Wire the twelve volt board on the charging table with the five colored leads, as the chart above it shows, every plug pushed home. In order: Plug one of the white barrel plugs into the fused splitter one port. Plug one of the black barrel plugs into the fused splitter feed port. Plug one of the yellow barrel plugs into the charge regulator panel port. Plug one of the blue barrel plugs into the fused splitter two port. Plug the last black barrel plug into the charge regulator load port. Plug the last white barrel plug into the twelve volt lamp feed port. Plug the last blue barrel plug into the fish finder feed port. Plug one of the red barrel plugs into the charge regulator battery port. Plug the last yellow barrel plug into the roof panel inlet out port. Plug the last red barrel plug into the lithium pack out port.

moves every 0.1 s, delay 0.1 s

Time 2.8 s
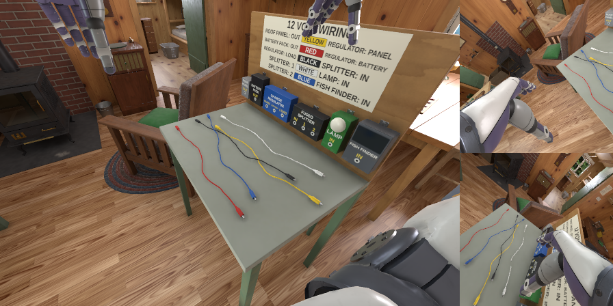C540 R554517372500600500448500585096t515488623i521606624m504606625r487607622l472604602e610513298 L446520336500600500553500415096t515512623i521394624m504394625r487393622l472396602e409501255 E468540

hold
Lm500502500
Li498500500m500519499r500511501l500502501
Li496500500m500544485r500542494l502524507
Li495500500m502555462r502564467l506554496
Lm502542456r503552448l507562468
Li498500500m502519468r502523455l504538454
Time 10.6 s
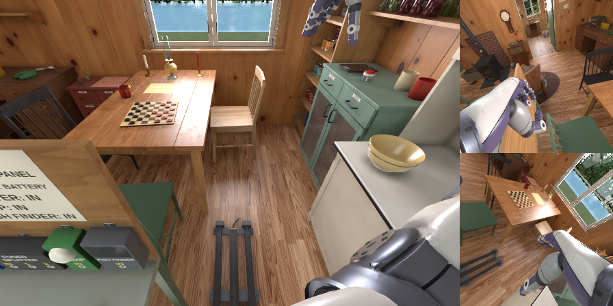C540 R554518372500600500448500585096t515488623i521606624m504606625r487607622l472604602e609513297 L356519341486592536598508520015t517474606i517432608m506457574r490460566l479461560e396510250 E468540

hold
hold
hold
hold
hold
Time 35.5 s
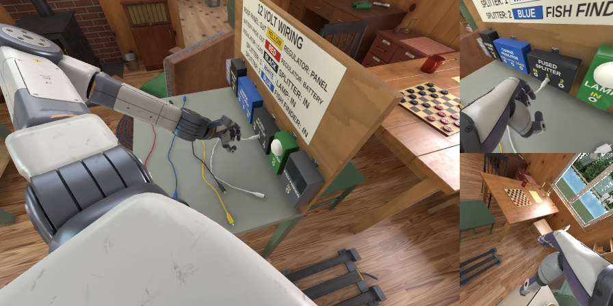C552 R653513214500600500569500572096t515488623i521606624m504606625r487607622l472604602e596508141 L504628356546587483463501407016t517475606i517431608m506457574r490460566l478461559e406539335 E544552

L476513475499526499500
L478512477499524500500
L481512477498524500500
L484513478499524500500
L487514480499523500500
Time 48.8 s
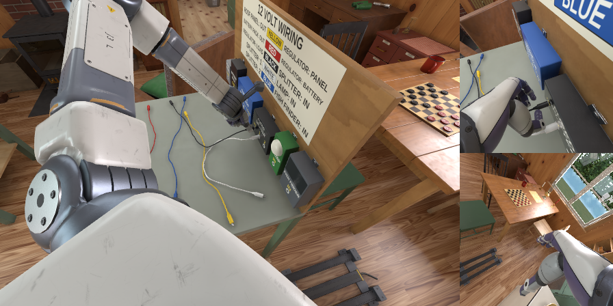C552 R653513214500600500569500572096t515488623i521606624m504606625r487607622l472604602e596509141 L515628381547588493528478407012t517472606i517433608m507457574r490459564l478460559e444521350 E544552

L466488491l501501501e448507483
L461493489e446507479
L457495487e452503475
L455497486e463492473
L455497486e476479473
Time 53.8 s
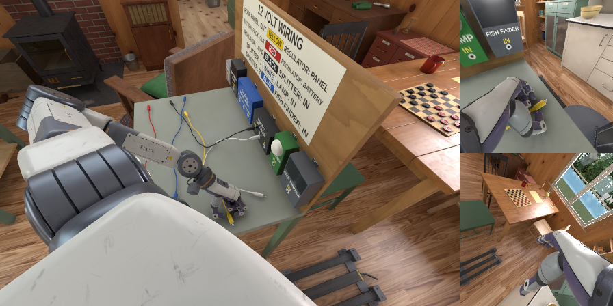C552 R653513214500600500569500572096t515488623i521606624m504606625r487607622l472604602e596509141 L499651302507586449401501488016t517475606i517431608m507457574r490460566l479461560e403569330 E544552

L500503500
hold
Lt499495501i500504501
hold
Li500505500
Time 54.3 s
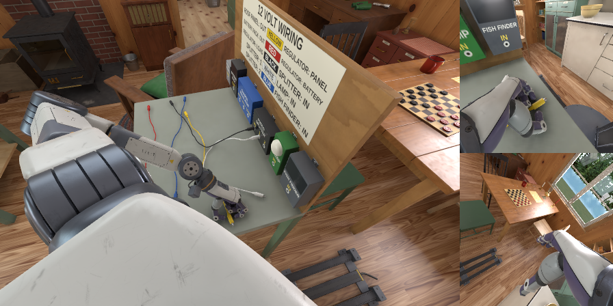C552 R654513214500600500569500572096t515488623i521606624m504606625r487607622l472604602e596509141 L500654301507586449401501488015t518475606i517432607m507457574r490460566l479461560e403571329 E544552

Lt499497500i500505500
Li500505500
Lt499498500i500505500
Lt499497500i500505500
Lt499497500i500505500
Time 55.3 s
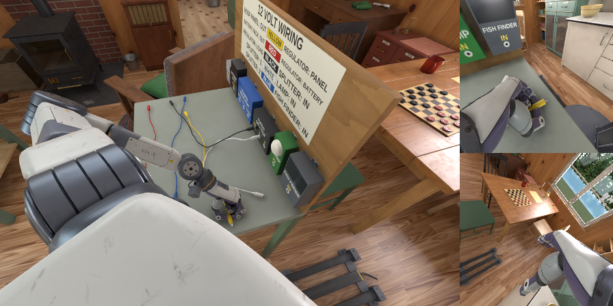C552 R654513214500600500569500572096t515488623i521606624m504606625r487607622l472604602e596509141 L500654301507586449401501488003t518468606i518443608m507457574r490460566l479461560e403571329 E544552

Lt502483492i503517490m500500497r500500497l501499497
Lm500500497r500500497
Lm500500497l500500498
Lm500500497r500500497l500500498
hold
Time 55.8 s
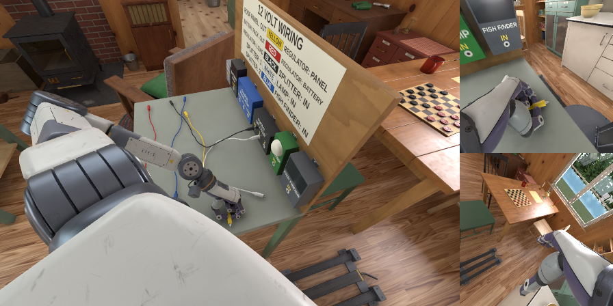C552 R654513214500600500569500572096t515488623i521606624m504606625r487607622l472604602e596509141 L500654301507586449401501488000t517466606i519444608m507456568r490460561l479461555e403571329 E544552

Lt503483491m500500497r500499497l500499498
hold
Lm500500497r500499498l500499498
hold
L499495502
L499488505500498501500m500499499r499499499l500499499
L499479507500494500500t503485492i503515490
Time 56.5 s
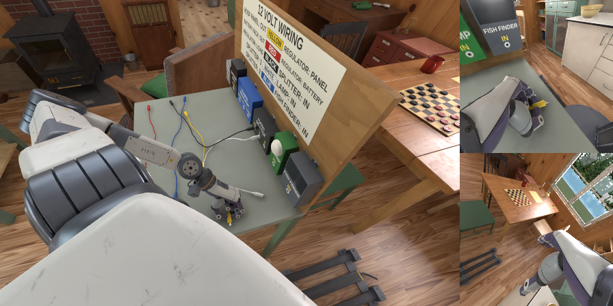C552 R653513214500600500569500572096t515488623i521606624m504606625r487607622l472604602e596509141 L499652302507586449401500488000t517465606i519444608m507456564r490459557l478459552e403570329 E544552

L499475511500490500500t502489495i502511493m500499499r500499499l500499499
L497476524500485500500t502493497i502508495m500499499r500499499
L496480539500481500500
L495486549501479501500i501508495
L494491552501480501500
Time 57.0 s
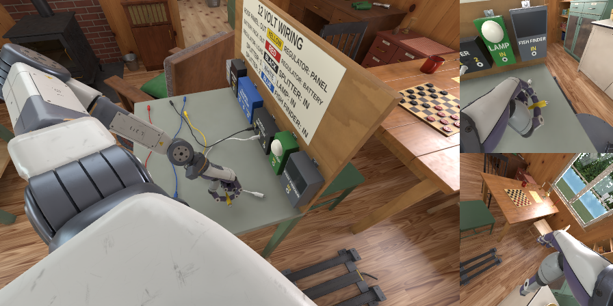C552 R654513214500600500569500572096t515488623i521606624m504606625r487607622l472604602e596509141 L498641315519586453407500463001t518466606i520444608m507455562r490457556l478458551e403550334 E544552

L493493553501481501500t502492496i501509494
L493494553501481500500t502493497i501508495
L493494553501480500500
L494494553501480500500t501492496i500509493
L494494552501481501500i501509494e506489504
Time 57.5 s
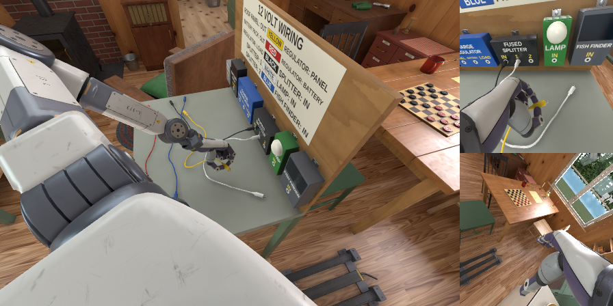C552 R653513214500600500569500572096t515488623i521606624m504606625r487607622l472604602e596509141 L496637344533587463426500433002t518466606i519444608m507455562r490457556l478458551e403541332 E544552

L494494552501481501500e507489505
L493493556501479502500t502493497i502508495e510489507
L493494554500480501500e514489510
L495494551500481501500t501491496i502510494e514492510
L496493552501481501500t501492497i501509495e516492511
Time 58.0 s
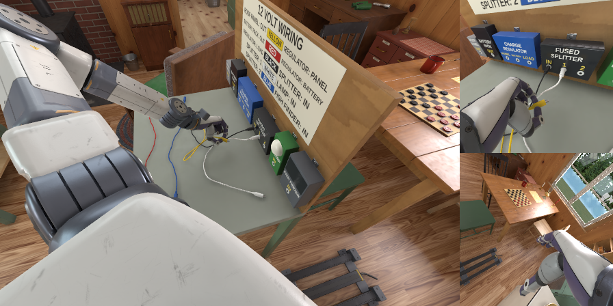C552 R653513214500600500569500572096t515488623i521606624m504606625r487607622l472604602e596509141 L492634372542588477453499412002t519466606i519444608m507455562r490457556l478458551e408535336 E544552

L495494553501480501500t501493497i501508495e518492512
L495494552500480501500e521492513
L495494551500480501500t501491496i502510494e522493513
L495493552501480501500t501489495i502512493e526492514
L495494552501480502500t501490495i502511493e530492515
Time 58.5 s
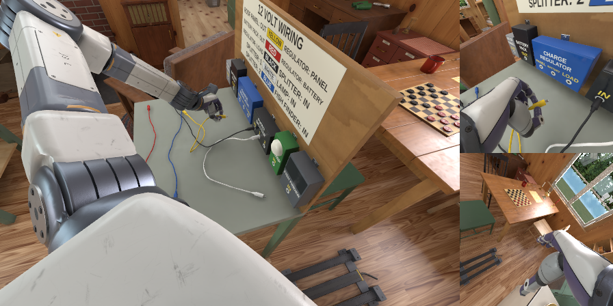C552 R653513214500600500569500572096t515488623i521606624m504606625r487607622l472604602e596508141 L490631397546589491484499401002t519466606i519444608m507455562r490457556l478458551e417531342 E544552

L497496550501480502500t502489495e534495516
L504501543500481501500t503487493i497513490e539498517
L510506533500482501500t504485492i495514490e538504516
L515511520501485501500t505483490i497515488e531509513
L516513509501488501500t505483490e524512510
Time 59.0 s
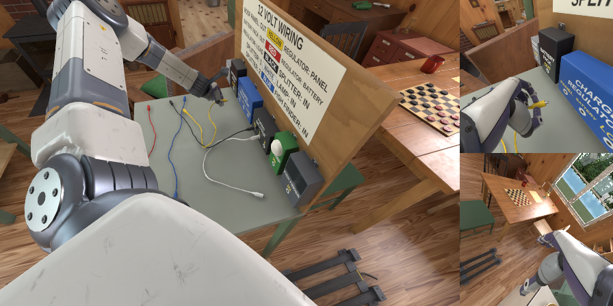C552 R653513214500600500569500572096t515488623i521606624m504606625r487607622l472604602e596509141 L491631423544590509522499402001t517466606i520444607m507455562r490457556l478458551e436529350 E544552

L510509503500493501500i503516489
Lt503487493i502513492
Lt502492496i501508495r500499499
Lt502493497i501507496
hold
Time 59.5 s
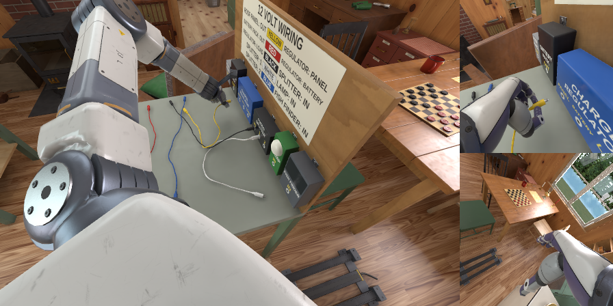C552 R653513214500600500569500572096t515488623i521606624m504606625r487607622l472604602e596509141 L495634424542590512530499405001t519466606i519444608m507455562r490457555l478458551e443532353 E544552

hold
hold
L507500502499503503500
L514499504498506506500i502509495r500500501
L519498505498507507500t500491496i502510494e535490503
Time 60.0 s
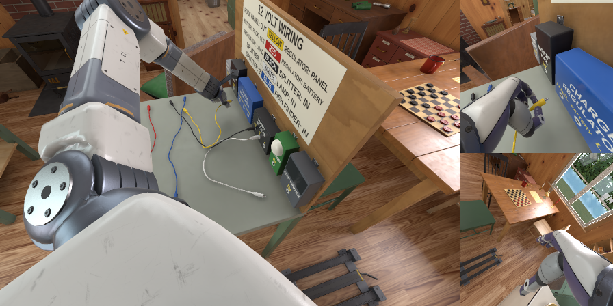C552 R654513214500600500569500572096t515488623i521606624m504606625r487607622l472604602e596509141 L496634424541591511528499404002t520466606i519444608m507455562r490456555l478458550e445531353 E544552

L517499505498506507500t501492497i502509495e530494502
L513500504499504505500e523497501
L510499503t501492497e516499501
L507500502
L508499502t500491496i501510494
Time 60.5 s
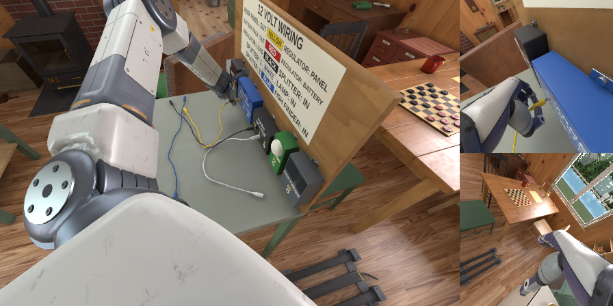C552 R654513214500600500569500572096t515488623i521606624m504606625r487607622l472604602e596509141 L503634427533594506520499402002t520466606i519444608m507455562r490457556l478458551e459528355 E544552

Lt501489494i502512492m500500501
L506499500t502487493i503513491
Lt503485492i504515490
Lt503483491i504517488
Lt503482490i504518487
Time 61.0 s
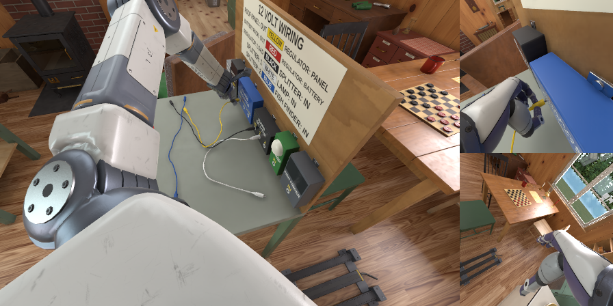C552 R654513214500600500569500572096t515488623i521606624m504606625r487607622l472604602e596509141 L504634427533594506520499402001t519465605i519444608m507455563r490457556l478458551e461529355 E544552

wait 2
L506499499
L508498499
L510498499
L512498500
L512498500
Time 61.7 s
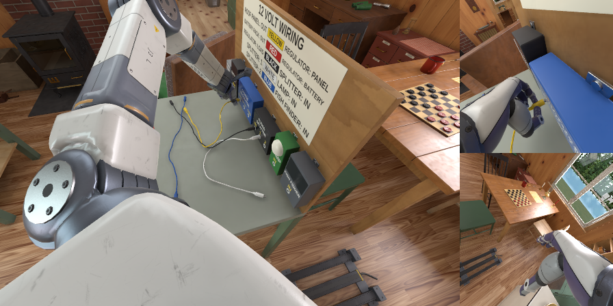C552 R654512214500600500569500572096t515488623i521606624m504606625r487607622l472604602e597509141 L505634427532594506520499402001t518465605i519444608m507455563r490457556l478458551e462528355 E544552

L513498500
L513498500
hold
hold
hold
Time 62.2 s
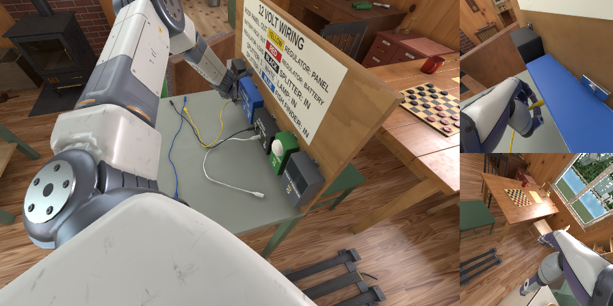C552 R654512214500600500569500572096t515488623i521606624m504606625r487607622l472604602e597509141 L506634427532594506521499402001t518465605i519444608m507455563r490457556l478458551e463528355 E544552

hold
L505499499
L500500499
L498500499
L498500498
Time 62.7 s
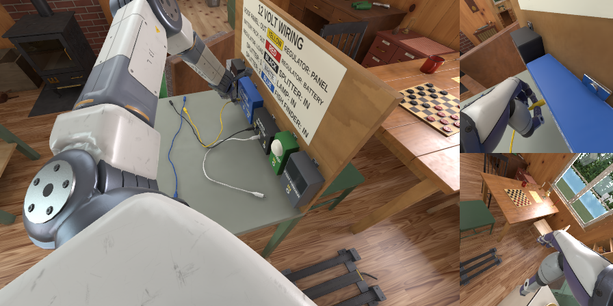C552 R654513214500600500569500572096t515488623i521606624m504606625r487607622l472604602e596509141 L505634427533594506520499402001t519465605i519444608m507455563r490457556l478458551e461529355 E544552

L498500498
Lt502483491i504519486
hold
hold
L500500499t501491496i502511494
L501500500t500500499i500501500
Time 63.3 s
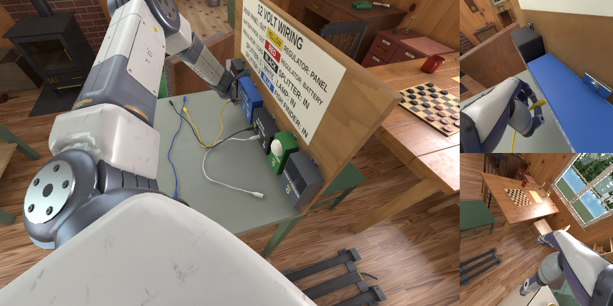C552 R653513214500600500569500572096t515488623i521606624m504606625r487607622l472604602e596509141 L505634427533594506520499402001t520465605i519444608m507455563r490457556l478458551e460529354 E544552

L501500500t500502500i500498500
L502500500t500504500i499496500
Lt500509501i499490499m500501503r500501502l500501501
Lt498509502i498490499m500501506r500502506l501503503
Lt498503501i499494500r500501504l500501504
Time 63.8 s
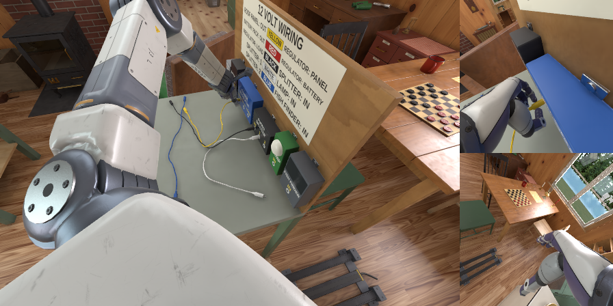C552 R653513214500600500569500572096t515488623i521606624m504606625r487607622l472604602e596509141 L506634427533594506520499402011t520472606i518436608m507455565r490457557l478459551e461529355 E544552

Lt498499500m500500506r500503504l500501503
L498499500i500501500m500501505r500502504l501501506
L494492498m500501505r500501505
L488483496
L483478495
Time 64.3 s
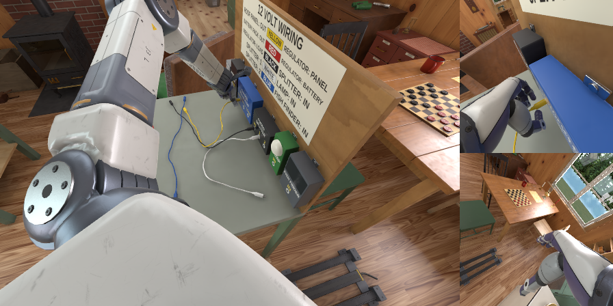C552 R653513214500600500569500572096t515488623i521606624m504606625r487607622l472604602e596509141 L504632427533594506520499402013t518473607i517433608m507457573r490460565l479461559e460528354 E544552

L478478494
L473483492
L467488491
L459492489
L454495487e456494485
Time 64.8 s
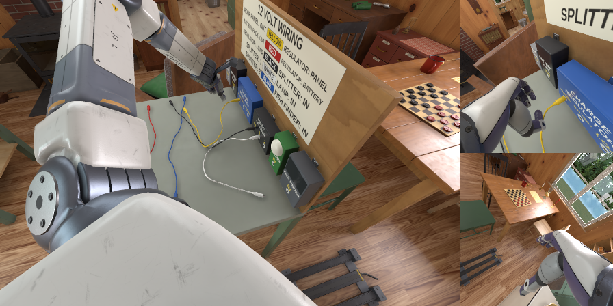C552 R653513214500600500569500572096t515488623i521606624m504606625r487607622l472604602e596509141 L490623423533594506520499402013t518473607i517433608m507457574r490460566l479461559e446519350 E544552

L450497485e456496483
L451497485e459497481
L451497485e461497479
L451498485e465496478
L453498486e471495479
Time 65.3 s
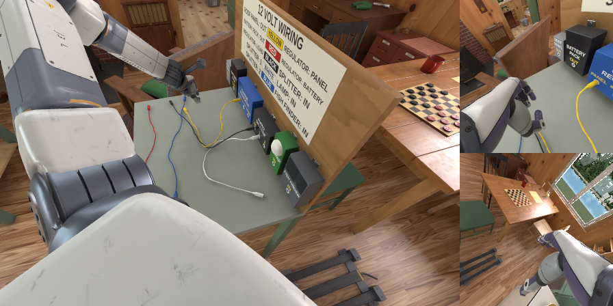C552 R654513214500600500569500572096t515488623i521606624m504606625r487607622l472604602e596509141 L464621415533594506520499402013t518473607i517433608m507457574r490460566l479461559e423517340 E544552

L455498487e475495480
L464498490e482496484
L474499493e488497488
L486500496
L495500499
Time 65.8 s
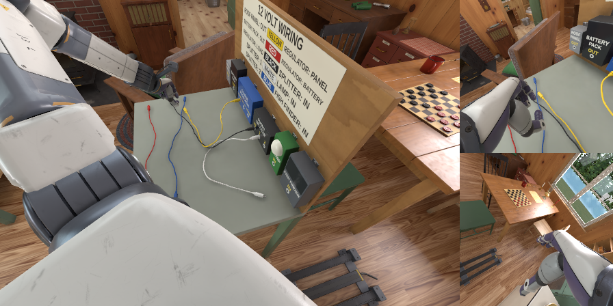C552 R654513214500600500569500572096t515488623i521606624m504606625r487607622l472604602e596509141 L445620409533594506520499402013t518473607i517433608m507457574r490460566l479461559e411516331 E544552

hold
hold
hold
L501499502501500500500
L504498508503500499500
L509496517506499499500
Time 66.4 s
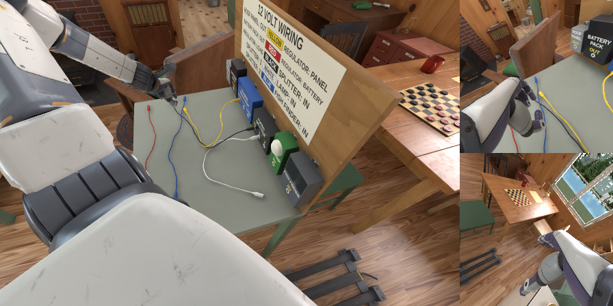C552 R654513214500600500569500572096t515488623i521606624m504606625r487607622l472604602e596509141 L445620410533594506520500402013t518473607i517433608m507457574r490460566l479461559e410516330 E544552

L513494526509497498500
L514490534511495498500
L514486540513492497500
L511482543514489497500e490543505
L507479544514486496500e490552504
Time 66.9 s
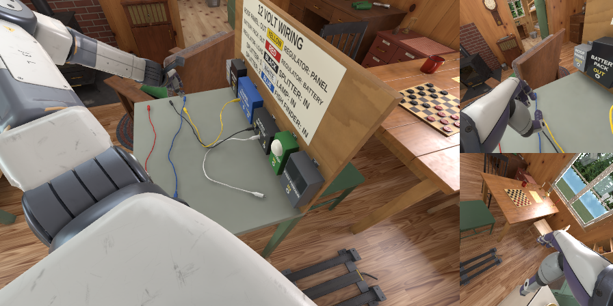C552 R653513214500600500569500572096t515488623i521606624m504606625r487607622l472604602e596509141 L450616422535591521525513404013t518473607i517433608m507457574r490460566l479461559e406527332 E544552

L500478543513482494500
L492481539511479493500
L484487531507477493500
L478494523503475492500e510555503
L475503515499475491500e514554502
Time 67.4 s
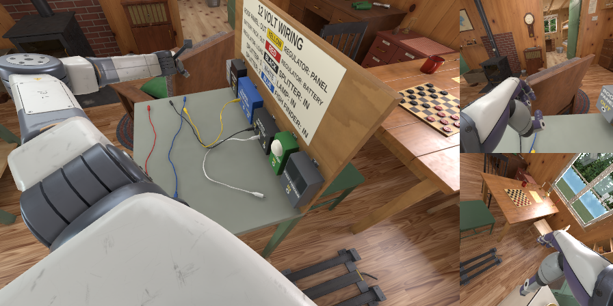C552 R653513214500600500569500572096t515488623i521606624m504606625r487607622l472604602e596509141 L449605446530580552558528423013t518473607i517433608m507457574r490460566l479461559e405555334 E544552

L474514507495477491500e517550501
L478521501493479491500e520544502
L482525495491482492500e520537501
L487525492491485493500e518530500
L492521492492489495500e515522500
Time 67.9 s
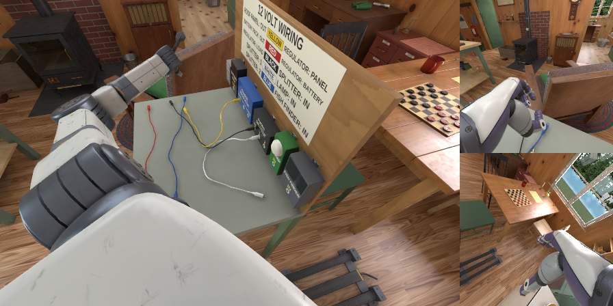C552 R654513214500600500569500572096t515488623i521606624m504606625r487607622l472604602e596509141 L437611450522581555585512448013t518473607i517433608m507457574r490460566l479461559e413579335 E544552

L496517493494492496500e511515501
L498509496496496498500e507507501
hold
L500500500500500500500
hold
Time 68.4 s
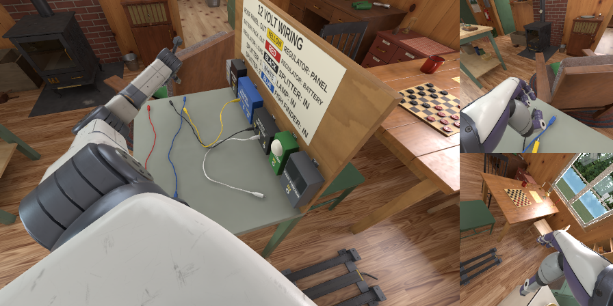C552 R653513214500600500569500572096t515488623i521606624m504606625r487607622l472604602e596509141 L434620446521585548592500461013t518473607i517433608m507457574r490460566l479461559e418586335 E544552

hold
L503509500t499504500i499497500
L506520499
L509532499i500497500
L510538499t500501500i500499500
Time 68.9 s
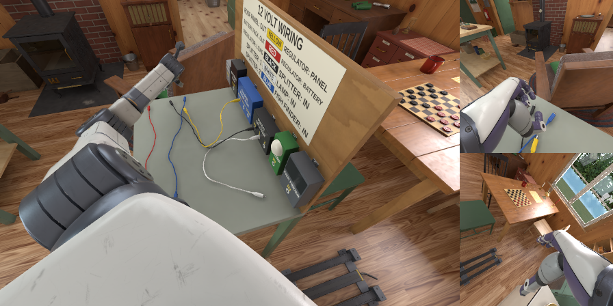C552 R653513214500600500569500572096t515488623i521606624m504606625r487607622l472604602e596509141 L435623446521585549592500461016t517475607i517431608m507457574r490460566l479461559e419588335 E544552

L510538501
L509533503
L507526505
L505519506
L502511504
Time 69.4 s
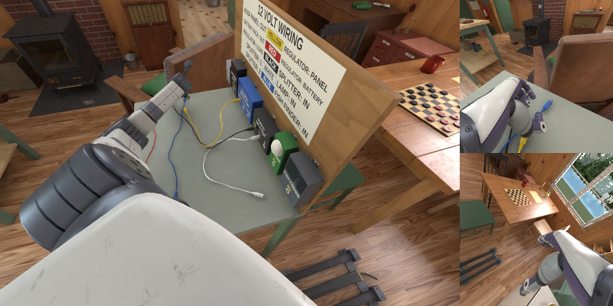C552 R653513214500600500569500572096t515488623i521606624m504606625r487607622l472604602e596509141 L440641447521585549592500461018t517476607i517430608m507457574r490460566l479461559e427595335 E544552

hold
hold
hold
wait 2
L500506509
L500513516500501500500
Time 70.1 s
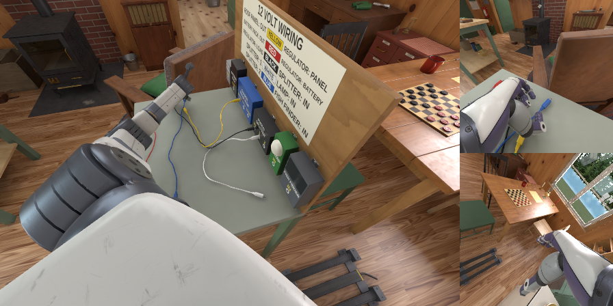C552 R653513214500600500569500572096t515488623i521606624m504606625r487607622l472604602e596509141 L440644448521585549592500461018t517476607i517430608m507457574r490460566l479461559e430596335 E544552

L501517516500502500500
L501517512
L501516507
L500514503
L500509501
